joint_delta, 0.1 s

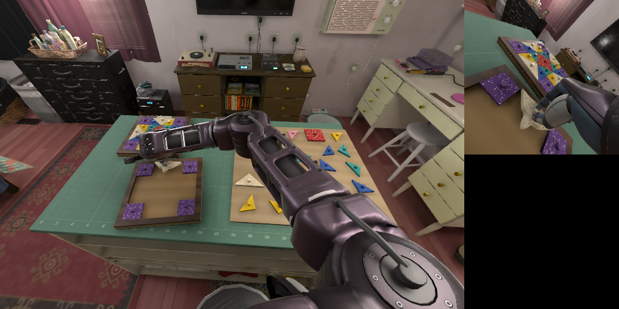R joints 80 16 -100 75 45 -69 87, 611 -18 907, 1 0 -100, 97 -23 1, 0, tips 13 29 104, 14 46 106, 6 37 58, -8 34 52, -18 34 48. Torso joints 700. Base. Head -28 48. Camera 116 -33 1421, 59 -32 -74, -47 -88 0

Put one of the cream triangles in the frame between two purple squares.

R503482482490504478553500t500504499i500497499m500500501r500500500l500500500 B500500500
